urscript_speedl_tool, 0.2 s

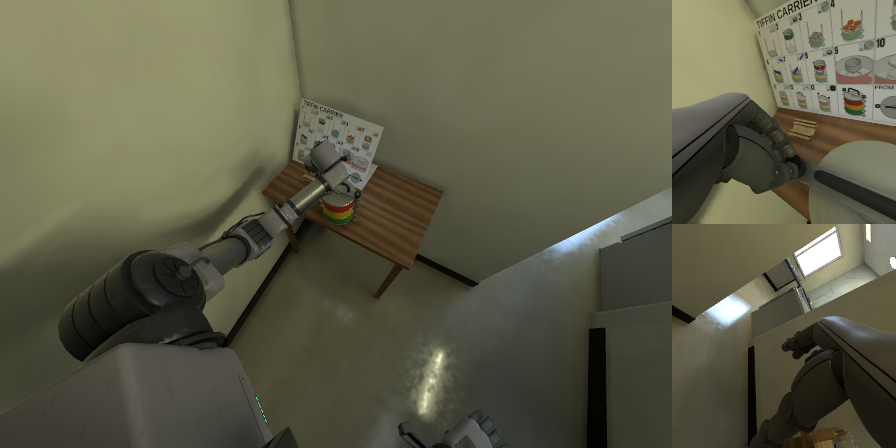R 318 727 -172, 44 88 -19, 78 -27 56, 96, tips 15 -12 123, 26 105 124, 5 106 125, -16 106 122, -40 102 103. L -59 668 607, 1 100 0, 38 0 -92, 6, tips 15 -36 124, 21 -58 125, 5 -57 125, -11 -40 66, -27 -37 60. Base. Head 55 60. Camera 883, 0 87 50, 100 0 0

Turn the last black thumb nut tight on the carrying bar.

speedl(in_tool([0.000, 0.000, 0.000, 0.00, 0.00, 0.00]), a=5) # right
rq_move(0) # right
set_thumb([0.000, 0.000, 0.000]) # right
set_index([0.000, 0.000, 0.000]) # right
set_middle([0.000, 0.000, 0.000]) # right
set_ring([0.000, 0.000, 0.000]) # right
set_little([0.000, 0.000, 0.000]) # right
speedl(in_tool([0.000, -0.005, 0.003, 0.00, -0.01, -1.66]), a=5) # left
rq_move(238) # left
set_thumb([0.000, 0.000, 0.000]) # left
set_index([0.000, 0.000, 0.000]) # left
set_middle([0.000, 0.000, 0.000]) # left
set_ring([0.000, 0.000, 0.000]) # left
set_little([0.000, 0.000, 0.000]) # left
set_base([0.000, 0.000, 0.00])
set_head([0.00, 0.00])
